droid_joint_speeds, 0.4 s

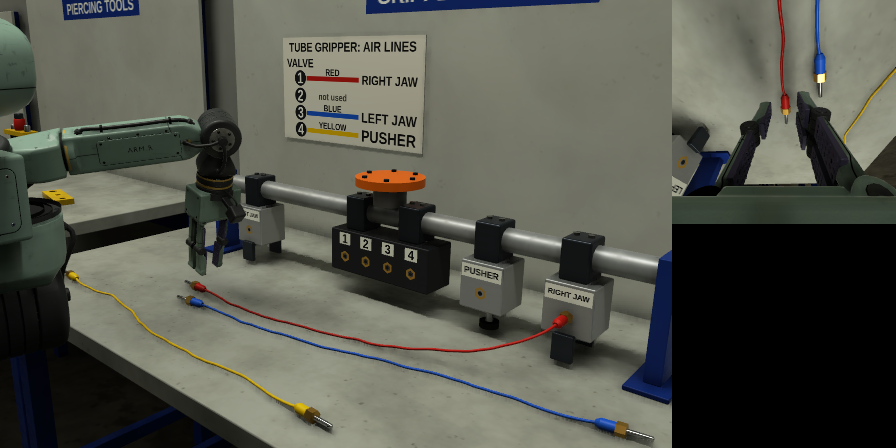R joints -78 104 81 106 -93 -100 -113, 668 247 892, 3 24 -97, -100 8 -1, 30. Torso joints 580. Base. Camera -12 -702 1263, 71 65 -26, 68 -74 0

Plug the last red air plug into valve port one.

[-0.01, -0.01, 0.03, -0.05, 0.02, -0.01, 0.01, 0.75, 0.000, 0.000, 0.000, 0.000]
